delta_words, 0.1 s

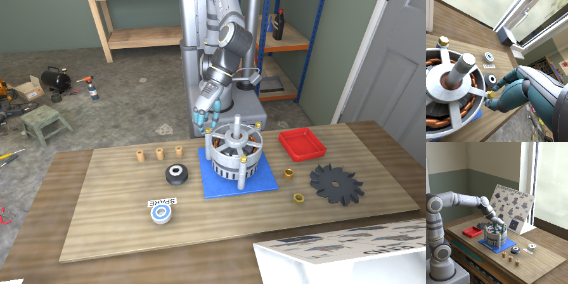R -18 395 498, 1 100 2, -73 2 -69, 12, tips 13 22 105, 13 57 105, 6 36 62. Base. Camera 527, -1 67 74, 100 1 0

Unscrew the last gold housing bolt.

R left 1 down 2 near 1 tipnear 1 cw 31 tipleft 1 close 1i500500500m500500499 B500500500
